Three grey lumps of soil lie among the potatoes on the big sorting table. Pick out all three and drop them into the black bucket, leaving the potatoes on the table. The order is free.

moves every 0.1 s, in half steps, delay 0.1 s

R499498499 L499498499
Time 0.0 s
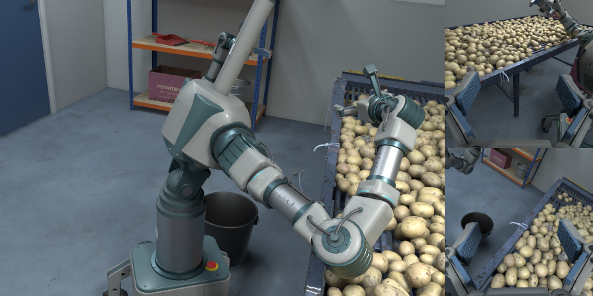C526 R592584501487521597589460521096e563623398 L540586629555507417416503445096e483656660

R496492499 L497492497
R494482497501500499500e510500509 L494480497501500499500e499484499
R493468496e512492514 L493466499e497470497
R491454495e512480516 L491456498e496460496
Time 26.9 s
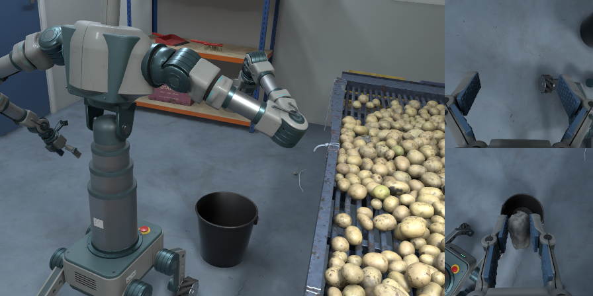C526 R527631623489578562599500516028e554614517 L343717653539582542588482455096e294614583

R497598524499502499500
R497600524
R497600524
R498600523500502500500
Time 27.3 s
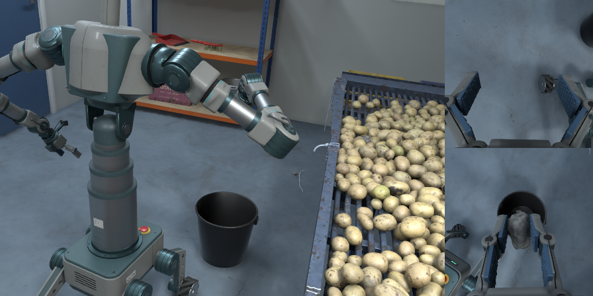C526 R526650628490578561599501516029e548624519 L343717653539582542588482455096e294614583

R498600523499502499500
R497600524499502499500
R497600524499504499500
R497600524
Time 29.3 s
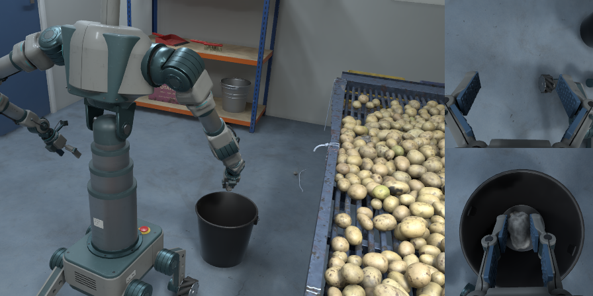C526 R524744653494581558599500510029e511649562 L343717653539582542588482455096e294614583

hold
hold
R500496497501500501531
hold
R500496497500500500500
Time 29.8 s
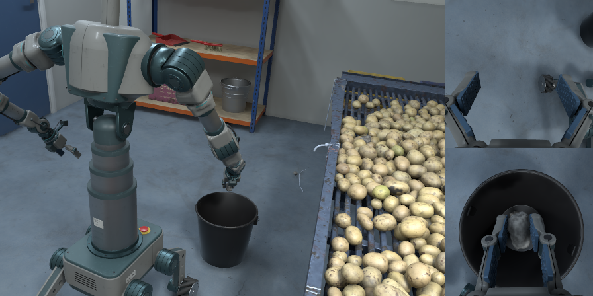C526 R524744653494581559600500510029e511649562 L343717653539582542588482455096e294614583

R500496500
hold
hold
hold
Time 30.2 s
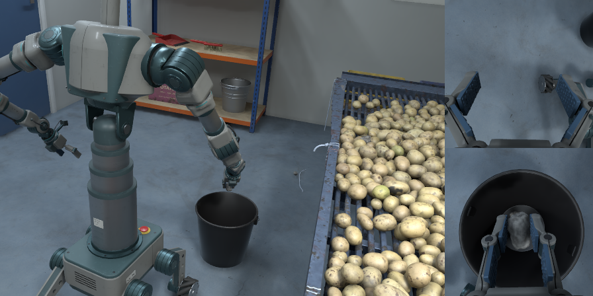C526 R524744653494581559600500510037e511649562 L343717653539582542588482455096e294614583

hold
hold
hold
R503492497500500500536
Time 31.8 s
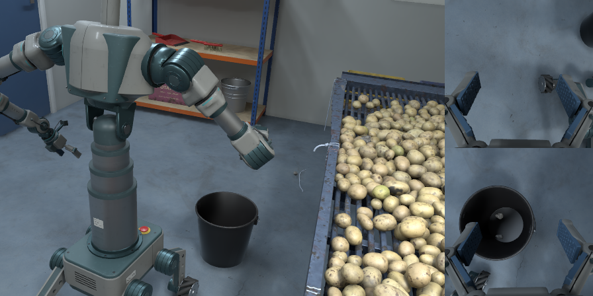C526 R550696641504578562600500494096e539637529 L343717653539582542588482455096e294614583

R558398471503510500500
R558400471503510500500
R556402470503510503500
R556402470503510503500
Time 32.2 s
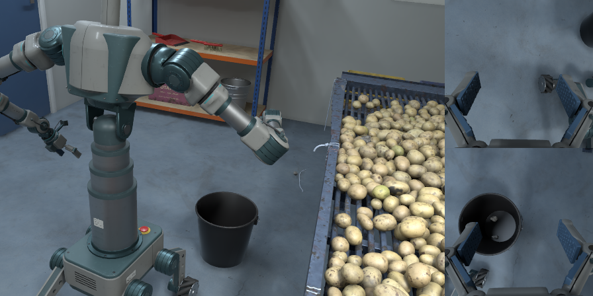C526 R564673634509577563599500486096e547626521 L343717653539582542588482455096e294614583

R555404469503510500500
R555402469503510500500
R556402467503510500500
R556404467503510500500
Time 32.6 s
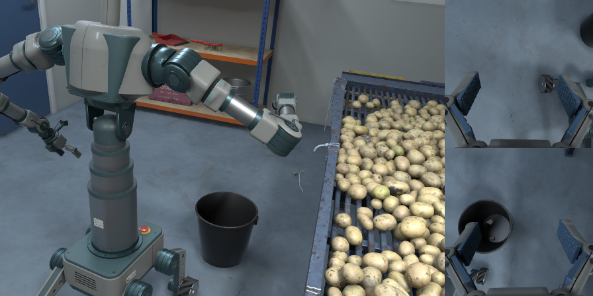C526 R576653627513576563598500479096e553615515 L343717653539582542588482455096e294614583

R558406466503510500500
R559406464503510500500
R561412458503510500500
R565418454503510500500
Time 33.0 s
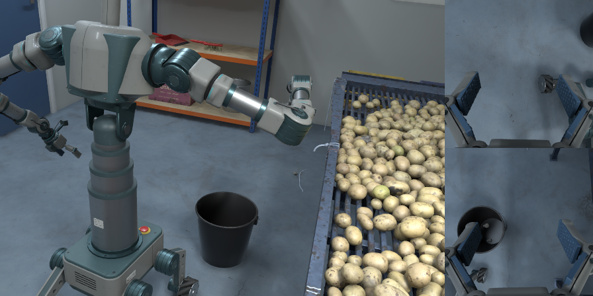C526 R589634620519575564596501471096e557603509 L343717653539582542588482455096e294614583

R569424449501510499500e506456476
R573432445501510499500
R577446438503510500500
R581456433503510500500
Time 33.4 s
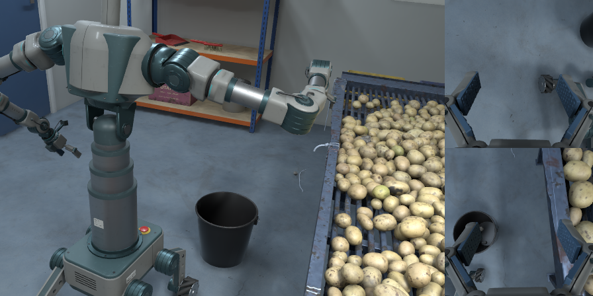C526 R605620608524574563593501464096e557591502 L343717653539582542588482455096e294614583

R581472430501510499500e497458473
R582484426501508499500e496488483
R584494425501508499500e494512489
R582500426503510500500e497514497
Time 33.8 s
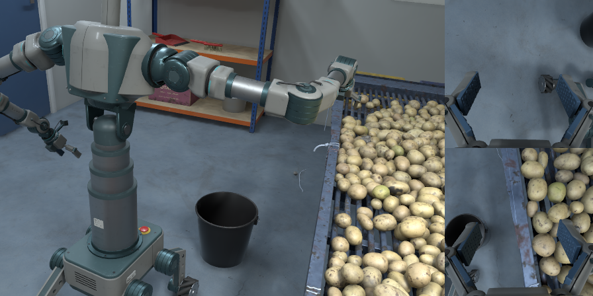C526 R621616595527573563591501460096e557588498 L343717653539582542588482455096e294614583

R576510431501508499500e502508504
R568514442501506499500
R550526462
R532530483
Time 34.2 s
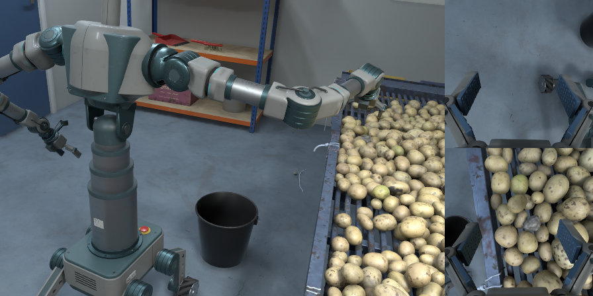C526 R637619581530572563589501455096e557589500 L343717653539582542588482455096e294614583

R512522495499502499500
hold
hold
hold
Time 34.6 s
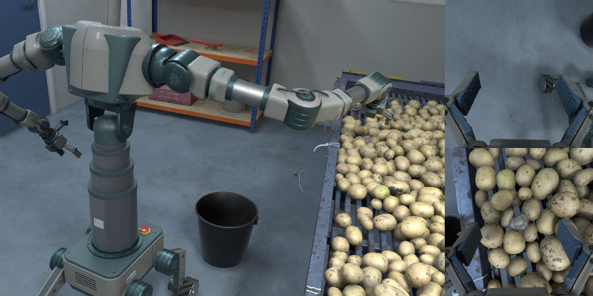C526 R640623580531572562589501454096e557591502 L343717653539582542588482455096e294614583

hold
hold
R496496499
R494494500
hold
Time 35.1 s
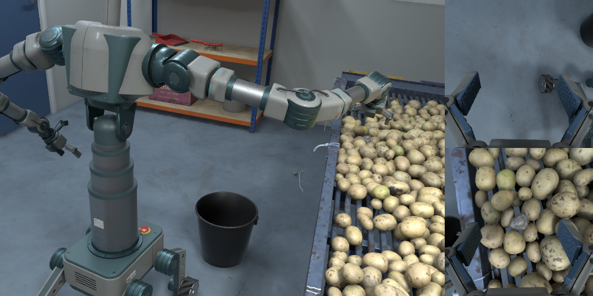C526 R640623580531572562589501454096e557591501 L343717653539582542588482455096e294614583

hold
hold
R502514507496494502460
R505532518492488503460
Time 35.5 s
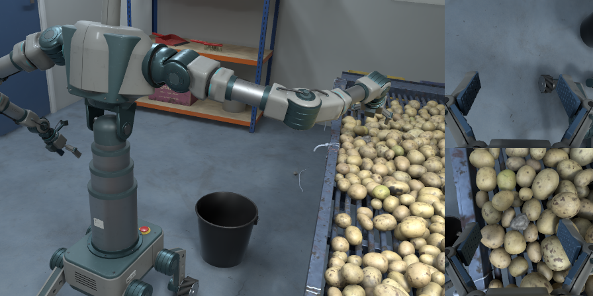C526 R640624581530573561590500456092e558592503 L343717653539582542588482455096e294614583

R504544528489482503460
R503550524488482505500
R499548513492488503500
R497544506496494499500
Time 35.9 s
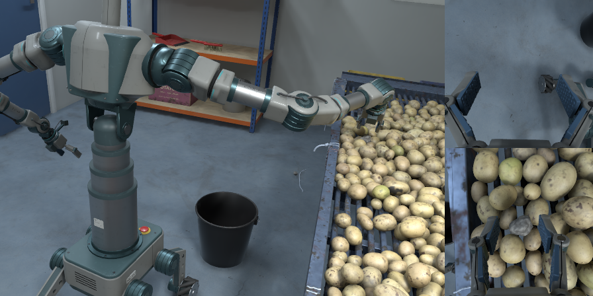C526 R642635585520578559594501466052e559598518 L344717653539582542588482455096e294614583

R499538499
R497532497
R496524499
R496516499
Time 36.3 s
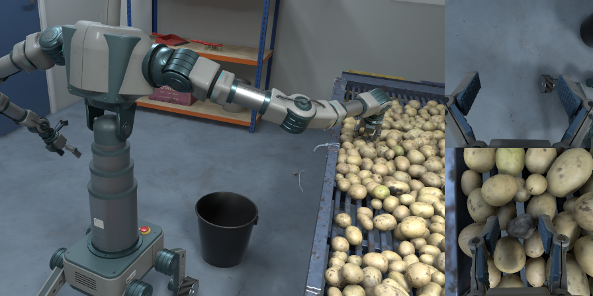C526 R642643585521579558594500467052e559601519 L343717653539582542588482455096e294614583

R499506499
hold
R497500500499500501500
R497500500499500501460
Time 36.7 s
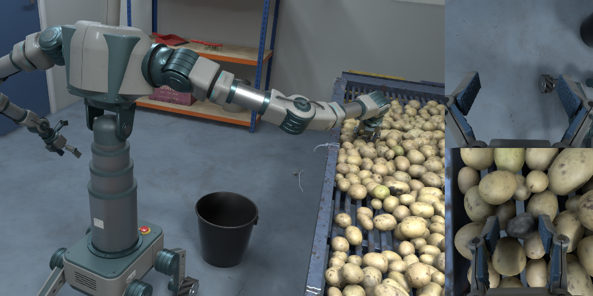C526 R642644585521579558594499467052e559602519 L343717653539582542588482455096e294614583

R496500499500500500460
R496500499500500500460
R497500500500500503490
R497500500500500503490
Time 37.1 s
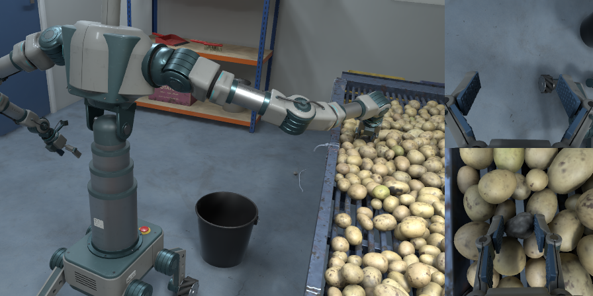C526 R642644585521579558594499467039e559602519 L343717653539582542588482455096e294614583

R497500500500500500490
hold
hold
hold
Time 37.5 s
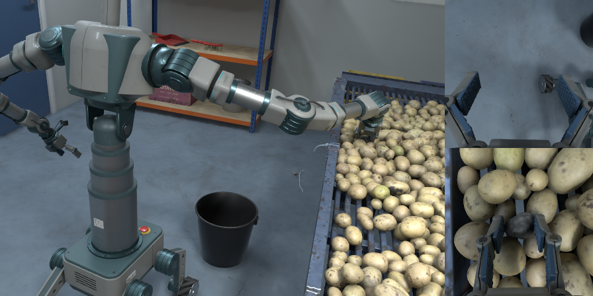C526 R642644585521578558594499467039e559602519 L343717653539582542588482455096e294614583

hold
R497476500
R497450500
R497422500
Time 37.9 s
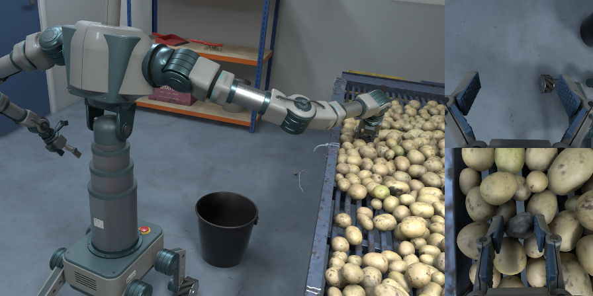C526 R642639585521579558594499467039e559600518 L344717653538582542588482455096e294614583

R490408502500498500500
R474402511500496500500
R455408524500494500500
R434434538500494500500
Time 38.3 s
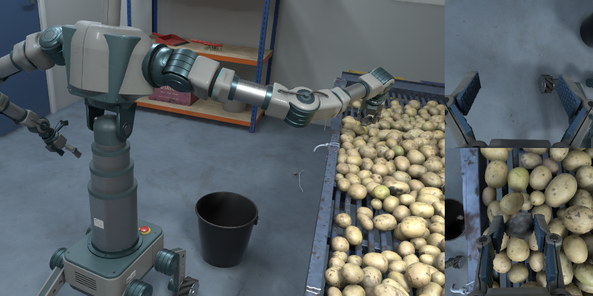C526 R637621588520579558595499469039e560593515 L343717653539582542588482455096e294614583

R418462550500492500500
R407484556501492501500e494504476
R405494558501492501500
R403506558500492503500
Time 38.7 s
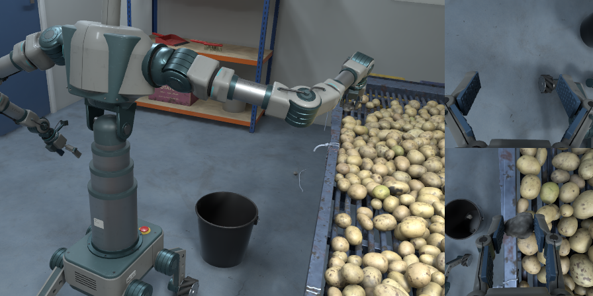C526 R619616600517579559596499474039e559592509 L343717653539582542588482455096e294614583

R407516556499492501500
R409532553500492500500
R412544550501492501500
R418556547501492501500
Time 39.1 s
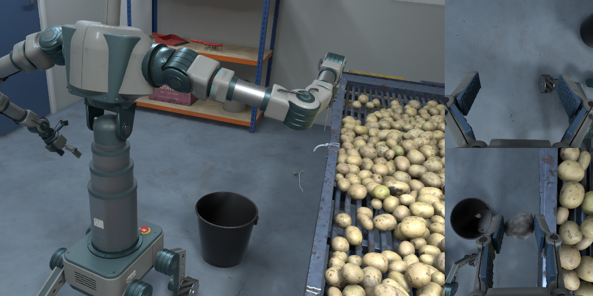C526 R597625613513579559598499480039e559595509 L343717653539582542588482455096e294614583

R424564542500492500500
R430574539500494500500
R434578535500494500500
R437584532500492500500
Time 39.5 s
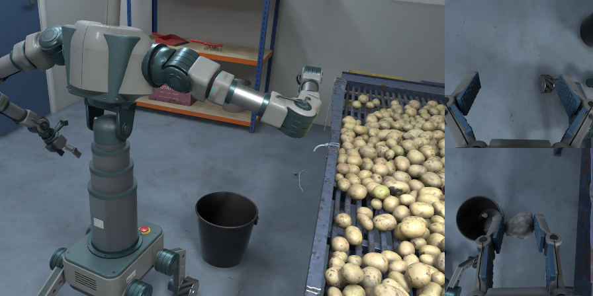C526 R583641622510580560599500485039e557604512 L343717653539582542588482455096e294614583

R441586530500492500500
R443588527500492500500
R445588526500492500500
R445590526500492500500
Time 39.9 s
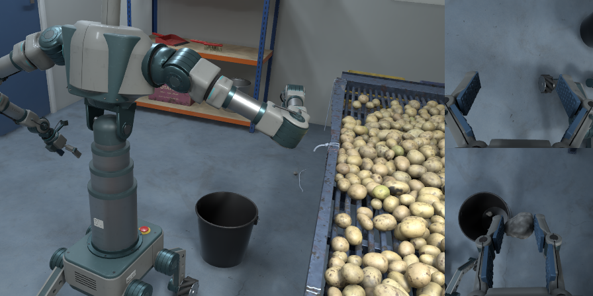C526 R571661628506580560600500491039e553614516 L343717653539582542588482455096e294614583

R445590526500492500500
R445588526499494499500
R446588524499494499500
R446588524500494500500
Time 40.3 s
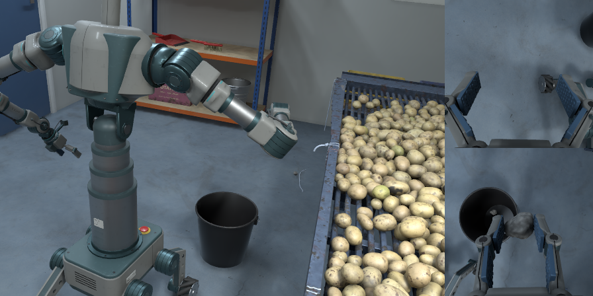C526 R561678634503580559600500495039e548626523 L343717653539582542588482455096e294614583

R446590524500492500500
R446592521500492500500
R447590523500494500500
R447590523499494499500
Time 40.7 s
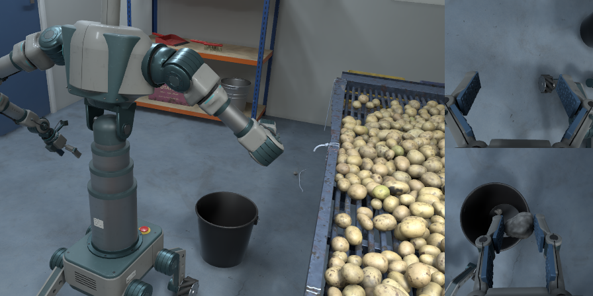C526 R549699639499580560600500501039e539636530 L343717653539582542588482455096e294614583

R449590521499494499500
R449590521500494500500
R449590521500494500500
R449590521500494500500
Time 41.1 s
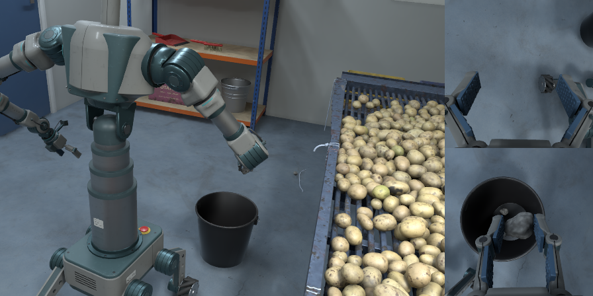C526 R538719645496581559600500506039e529645540 L343717653539582542588482455096e294614583

R449588521500494500500
R451584518
R456578517499496499500
R465562515
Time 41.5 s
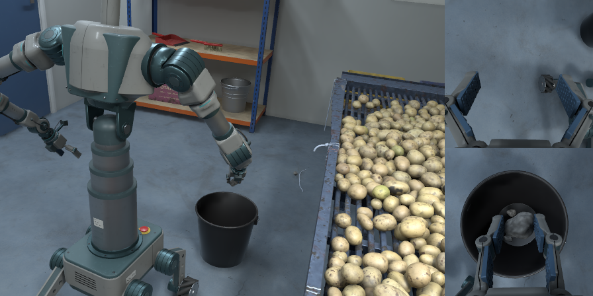C526 R527738649494581559600500510039e518649553 L343717653539582542588482455096e294614583

R474546511
R486524504500500500500
R497506500
hold
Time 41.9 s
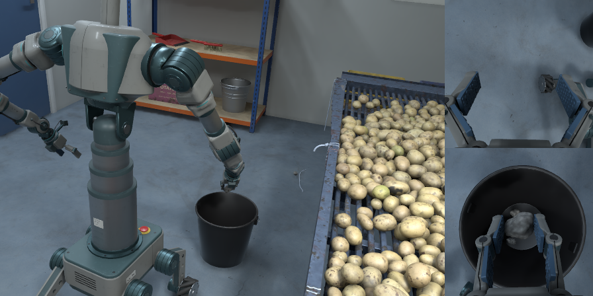C526 R524745651494581558599500510039e512649560 L343717653539582542588482455096e294614583

hold
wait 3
R503496497
hold
hold
